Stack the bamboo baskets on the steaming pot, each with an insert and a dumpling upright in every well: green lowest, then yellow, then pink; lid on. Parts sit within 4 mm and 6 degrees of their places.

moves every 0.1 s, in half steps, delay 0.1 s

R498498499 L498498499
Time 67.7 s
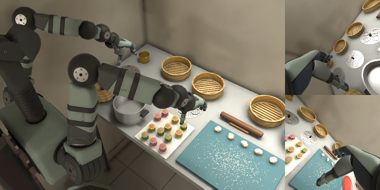C546 R529693410500600500571500571080t513490603i518589604m503590605r489590602e452620391 L469691494500600500429500430081t513510603i518411604m503411605r489410602e384624472

R500506513501498498500t500503501i500497501m500496500r500496500 L500494506504494495500
R504516535505494497500t500507501i500493501m500493500r500493500 L504488517511484491500
R510528559508488497500t500510501i500490501m500490500r500490500 L509490523515478489500
R514536575511484493500t500511500i500490500m500489500r500490500 L509498523515476489500
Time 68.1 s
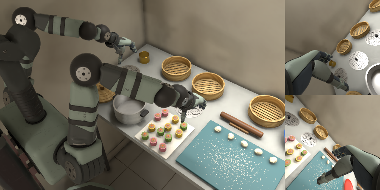C546 R530695416502600503568497573077t513494604i518583606m503584605r490584602e453620392 L470690496504600505435507425081t513510603i518411604m503411605r489410602e385624471

R516542585512484492500t500511500i500490500m500489500r500489500 L507502516509482492500
R515542590512482492500t500511500i500490500m500489500r500489500
R514540588512482492500t500511500i500489500m500489500r500489500
R514540588514482493500t500506500i500498500m500499500r500495500 L496500499
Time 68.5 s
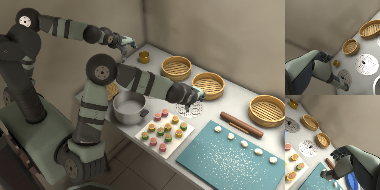C546 R534704435506599512558487581050t513508605i518571606m503571605r490571602e461626398 L472690500508599511443513419081t513510603i518411604m503411605r489410602e389624468

R514540588514484493500t501515498i500493499m500497499r500496500
R517540588512484492500t500501500i500498500m500497500
R515540590512482492500t500502500i500497500m500498500
R514540588514482493500t499496500m500498500
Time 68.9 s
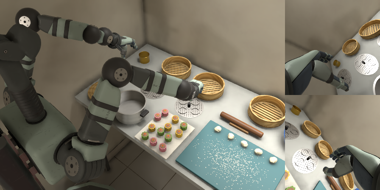C546 R538713455508597521546477586036t513517604i518565605m503566605r490566602e471634404 L471690500508599511443514419081t513510603i518411604m503411605r489410602e389624468

R515542587514482493500t500498500m500499500
R516542585512484492500
R515542587512484492500
R515542587512484492500 L497498497501500498500
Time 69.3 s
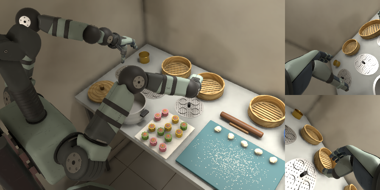C546 R542722475510595531533467588037t513515604i518564605m503565605r490565602e481647409 L471690500508599511443514419081t513510603i518411604m503411605r489410602e389624468

R514540573511486493500
R508534552510488495500 L498498499
R502520528
R499506510504498498500
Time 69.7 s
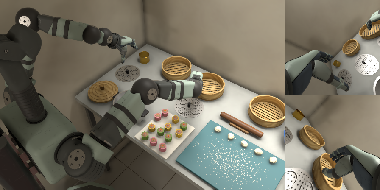C546 R545731489510592539523460589037t513514604i518564605m503565605r490565602e489664412 L472690500509599511443514419081t513510603i518411604m503411605r489410602e388623468

hold
hold
hold
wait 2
L496498499
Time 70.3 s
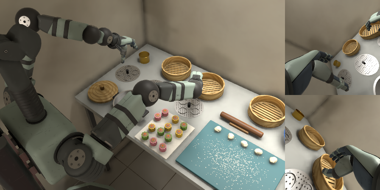C546 R545731490510591540523459588037t513514604i518564605m503565605r490565602e490666412 L471690500509599511443514419081t513510603i518411604m503411605r489410602e388624468

R496496499
hold
R497498497
hold
B500499502
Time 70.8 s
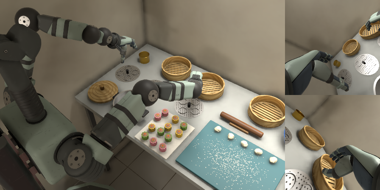C546 R545731490510591540523459588037t513514604i518564605m503565605r490565602e490665412 L471690500509599511443514419081t513510603i518411604m503411605r489410602e388623468

B501494511
B502484527
B504474544
B505467557
